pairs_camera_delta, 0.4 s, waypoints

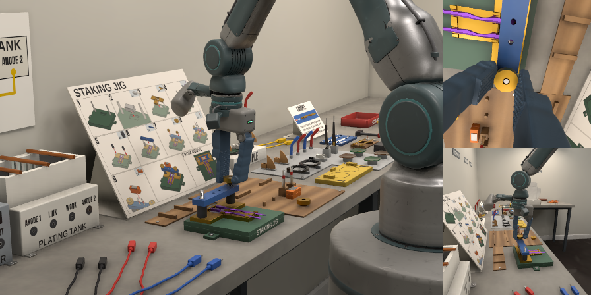R 7 60 1530, -2 97 23, -78 -16 61, 27. Base. Camera 454, -1 -98 -21

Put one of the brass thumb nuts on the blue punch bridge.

position x=+11 y=+0 z=+6 rotation rx=+0.7 ry=+52.1 rz=+10.6 grip=-27 | base forward=+0 left=+0 turn_left=+0.0
